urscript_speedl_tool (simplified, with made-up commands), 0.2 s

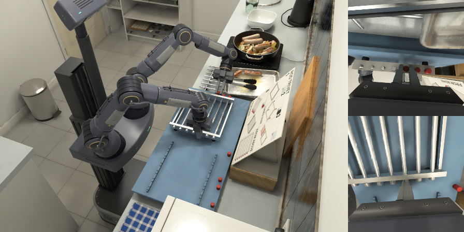R 72 1066 873, 0 100 0, 93 0 -38, 0. L 200 1070 1185, -31 55 -78, 93 0 -38, 15. Base. Camera 1164, -3 73 69, 100 5 0

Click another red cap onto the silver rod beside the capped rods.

right: speedl(in_tool([0.005, 0.000, 0.000, 0.00, 0.00, 0.00]), a=5)
right: rq_move(255)
left: speedl(in_tool([-0.017, -0.002, 0.027, 0.00, 0.00, 0.00]), a=5)
left: rq_move(255)
set_base([0.000, 0.000, 0.00])
